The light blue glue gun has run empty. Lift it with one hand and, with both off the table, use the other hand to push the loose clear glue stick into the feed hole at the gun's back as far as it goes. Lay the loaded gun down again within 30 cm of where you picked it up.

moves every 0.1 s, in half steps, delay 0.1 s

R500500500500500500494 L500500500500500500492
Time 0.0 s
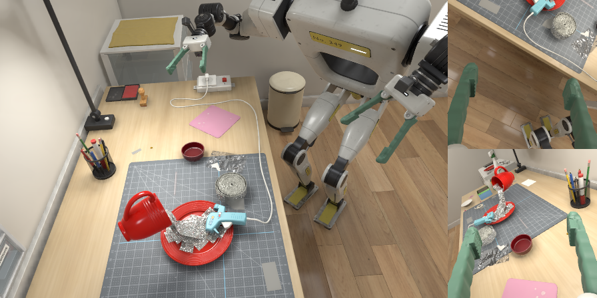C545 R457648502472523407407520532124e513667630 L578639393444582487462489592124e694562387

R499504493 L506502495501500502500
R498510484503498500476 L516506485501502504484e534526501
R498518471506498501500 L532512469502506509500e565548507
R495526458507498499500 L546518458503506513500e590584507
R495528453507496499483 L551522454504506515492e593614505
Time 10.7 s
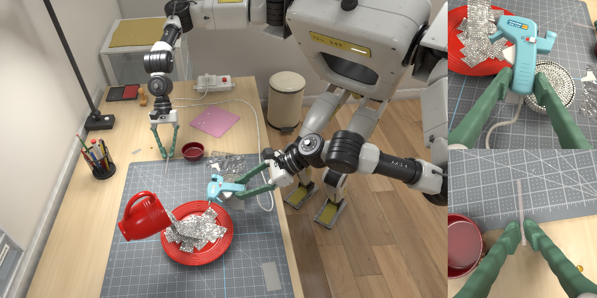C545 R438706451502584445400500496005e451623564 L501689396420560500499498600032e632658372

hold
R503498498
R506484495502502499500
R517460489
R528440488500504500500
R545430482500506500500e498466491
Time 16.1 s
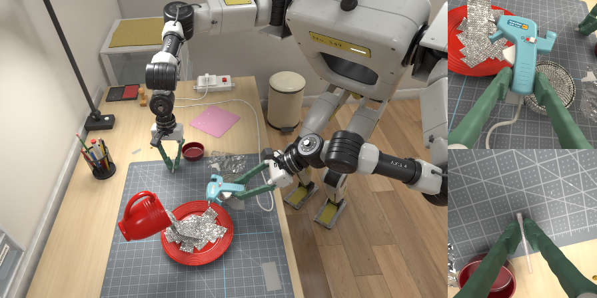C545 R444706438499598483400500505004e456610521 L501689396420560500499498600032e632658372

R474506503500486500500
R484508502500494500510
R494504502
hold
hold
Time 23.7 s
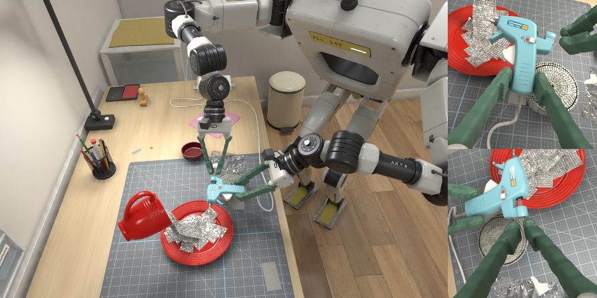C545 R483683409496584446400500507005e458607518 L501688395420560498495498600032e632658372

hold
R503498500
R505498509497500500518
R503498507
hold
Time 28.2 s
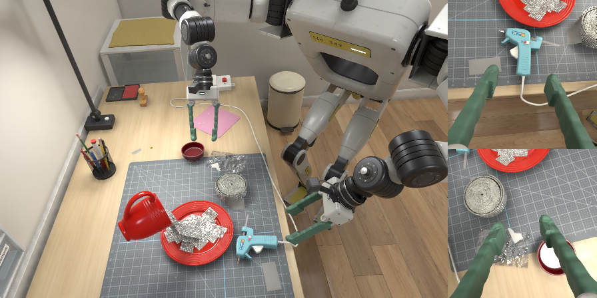C545 R475675439496583444400500507050e451604550 L534677358441580508515501599068e649630361

hold
L500500500
hold
hold
hold
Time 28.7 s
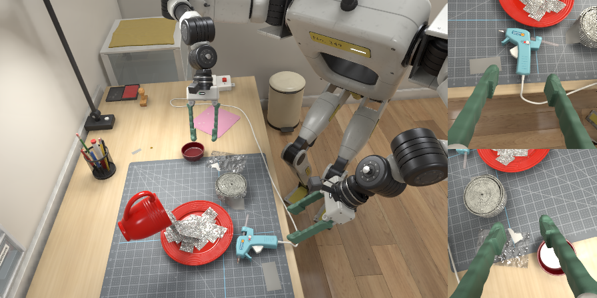C545 R475675439496583444400500507050e451604550 L534677358441580509516501599068e649630361

hold
hold
hold
hold
hold
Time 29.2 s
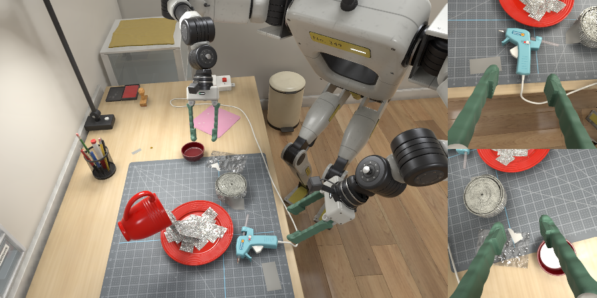C545 R475675439496583444400500507050e451604550 L534677358441580509516501599068e649630361

done
